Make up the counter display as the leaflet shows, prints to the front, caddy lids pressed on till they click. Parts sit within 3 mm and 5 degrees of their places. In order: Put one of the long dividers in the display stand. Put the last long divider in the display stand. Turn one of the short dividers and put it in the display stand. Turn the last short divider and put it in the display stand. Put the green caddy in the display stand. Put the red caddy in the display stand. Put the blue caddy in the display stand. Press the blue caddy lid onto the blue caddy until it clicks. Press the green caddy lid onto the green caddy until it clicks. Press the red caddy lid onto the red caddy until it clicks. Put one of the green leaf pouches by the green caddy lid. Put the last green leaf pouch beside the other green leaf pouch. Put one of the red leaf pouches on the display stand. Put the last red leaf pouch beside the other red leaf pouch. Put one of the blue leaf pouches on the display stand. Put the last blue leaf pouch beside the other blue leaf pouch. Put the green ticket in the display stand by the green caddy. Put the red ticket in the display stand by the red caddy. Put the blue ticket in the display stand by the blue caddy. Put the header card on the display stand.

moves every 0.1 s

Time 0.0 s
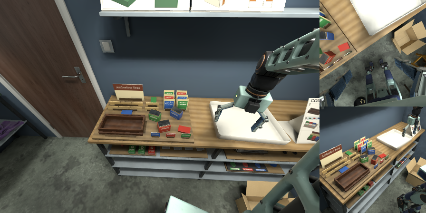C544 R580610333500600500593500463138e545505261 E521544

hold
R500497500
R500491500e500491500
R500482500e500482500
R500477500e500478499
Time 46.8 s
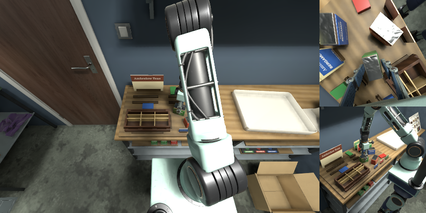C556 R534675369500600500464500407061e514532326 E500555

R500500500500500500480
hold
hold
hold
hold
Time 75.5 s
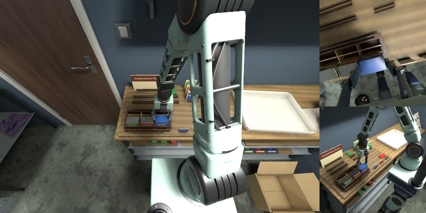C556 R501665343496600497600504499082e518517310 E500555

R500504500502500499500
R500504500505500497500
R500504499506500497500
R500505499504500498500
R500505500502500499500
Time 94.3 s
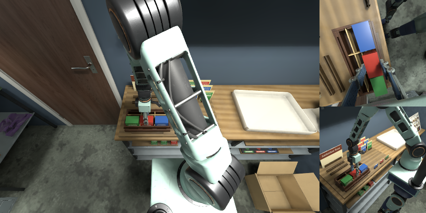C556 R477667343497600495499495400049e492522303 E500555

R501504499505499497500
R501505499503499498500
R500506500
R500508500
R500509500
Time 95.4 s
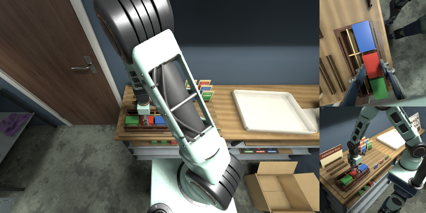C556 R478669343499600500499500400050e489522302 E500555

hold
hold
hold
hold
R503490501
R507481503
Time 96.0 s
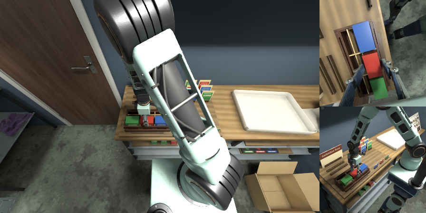C556 R478667343499600500499500400062e490521300 E500555

R515481507500500500497
R523487512500500500495
R528492515
R531494515500500500497
R534495517
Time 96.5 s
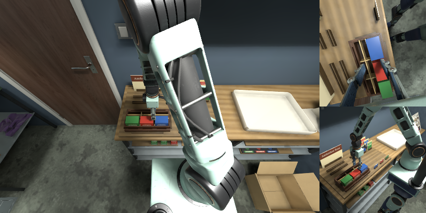C556 R491660349499600501499501400054e498517301 E500555

R538496519500500499497
R543496522
R548496524500500499496
R549497524500500500500
R550497524500500500497
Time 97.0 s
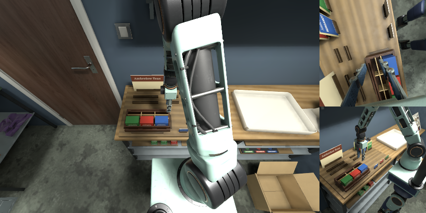C556 R515658361500600500500500400047e510518309 E500555

R550497525
R549497524500500500496
R550496525
R549496524500500499496
R548497524
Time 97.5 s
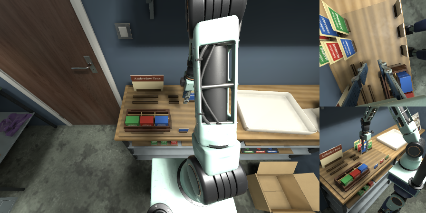C556 R542656374499600500500500400036e523522318 E500555

R548497524501500499497
R549497525
R547497524
R542498521500500500497
R536498517500500500496
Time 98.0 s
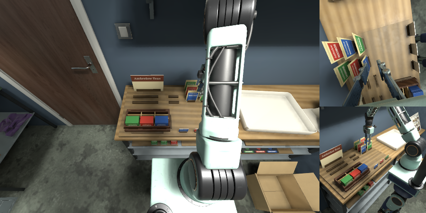C556 R568654387500600500500500400030e536530326 E500555

R528499514
R524499513
R522501511
R520502510501500500497
R518504509
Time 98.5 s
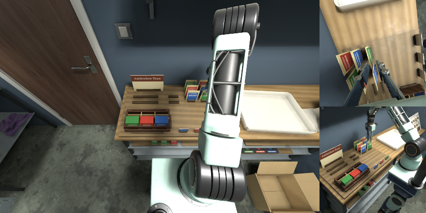C556 R582654393500600500500500400026e544537330 E500555

R516506507
R509505505
hold
hold
hold
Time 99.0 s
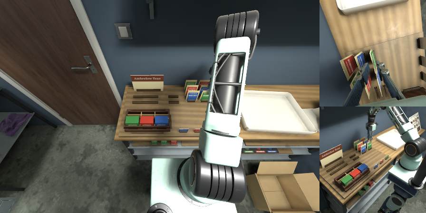C556 R586656396500600501500501400026e547540332 E500555

R500506500500500499493
R500512500500500500486
R500515499
R501513499500501500500
R500508500
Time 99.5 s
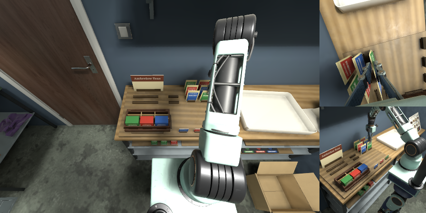C556 R586662395500600500499500400012e547543334 E500555

hold
R500500500
R500500500500500500488
R500500500
hold
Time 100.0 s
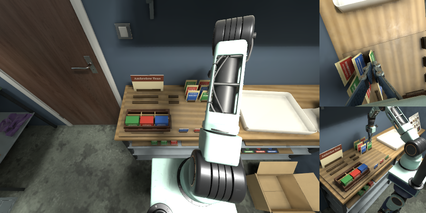C556 R586662395500600500499500400001e547543334 E500555

hold
hold
hold
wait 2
R500489500
R500478499
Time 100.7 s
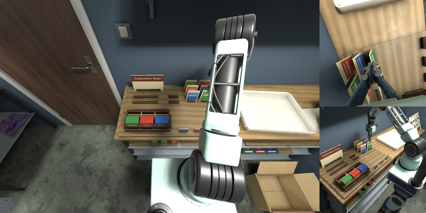C556 R586659395500600501499501400000e547542333 E500555

R500469495
R499469488
R496478479
R491489472
R483496476
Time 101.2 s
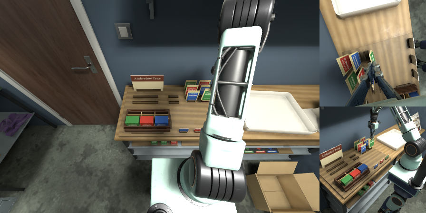C556 R583648386500600501499501400000e544530325 E500555

R476498484
R469499488
R464499489
R457499489
R451499488
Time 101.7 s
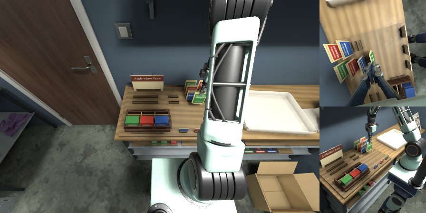C556 R563647379500600501499501400000e534523319 E500555

R447499487
R447499487
R447499487
R447499488
R447499487
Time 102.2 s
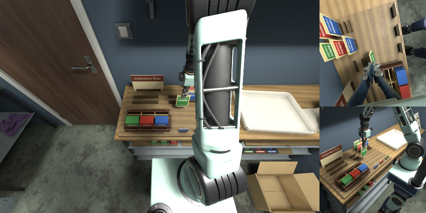C556 R534647372500600501499501400000e520517311 E500555

R448499487
R448499487
R447499488
R447499488
R448500487
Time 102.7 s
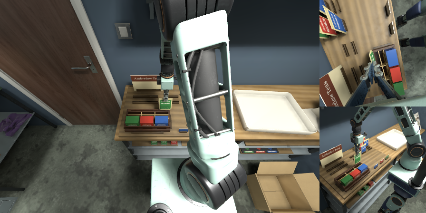C556 R504646365500600500499500400000e508515304 E500555

R448500487
R448499487
R447499487
R449499488
R455500490
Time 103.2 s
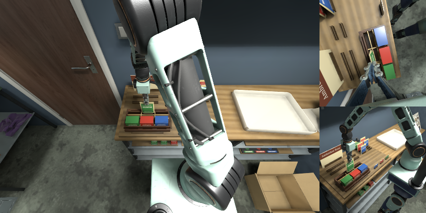C556 R476646358500600500499500400000e496516298 E500555

R463500491
R470500492
R473500494
R476502495
R478503495
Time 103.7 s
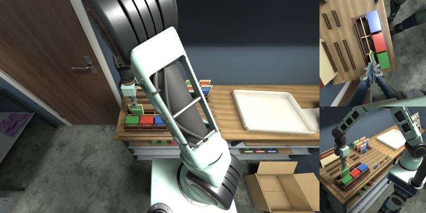C556 R461647355500600500499500400000e489519295 E500555

R481505495
R483506496
R490505498
hold
hold
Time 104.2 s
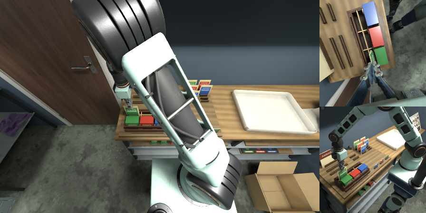C556 R455649354500600500499500400000e485521295 E500555

hold
R501502499
R501505499
R501509499
R501513500
